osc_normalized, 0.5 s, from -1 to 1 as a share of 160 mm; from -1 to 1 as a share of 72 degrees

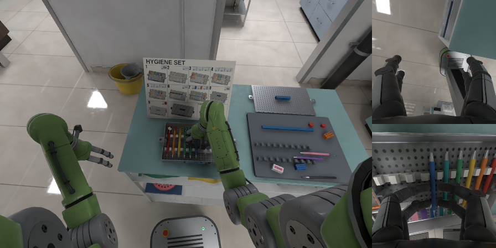R 475 -93 885, 2 17 -98, 14 97 18, 12, tips 18 -14 131, 18 14 131, -18 14 131, -18 -14 131. L 382 335 987, 0 0 -100, 0 -100 0, 126, tips 18 74 147, 18 -74 147, -18 -74 147, -18 74 147. Base. Head -6 57. Camera 102 -6 1643, 54 -5 -84, -10 -100 0

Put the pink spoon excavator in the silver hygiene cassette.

[0.015, -0.301, 0.300, -0.001, 0.001, 0.103, 0.80, 0.000, 0.000, 0.000, 0.000, 0.000, 0.000, 0.000, 0.000, 0.000, 0.000, 0.000, 0.000, 0.000, 0.000, 0.000, 0.000, 0.000, 0.000, -1.00, 0.000, 0.000, 0.000, 0.000, 0.000, 0.000, 0.000, 0.000, 0.000, 0.000, 0.000, 0.000, 0.000, 0.000, 0.000, 0.000, 0.000]
